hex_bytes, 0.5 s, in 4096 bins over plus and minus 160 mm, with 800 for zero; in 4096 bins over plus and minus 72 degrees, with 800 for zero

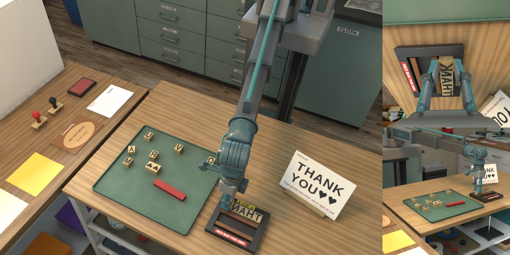R 112 947 570, 0 100 0, 47 0 88, 29. Camera 997, 0 73 68, 100 0 0

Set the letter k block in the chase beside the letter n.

7FD804876800800800C73
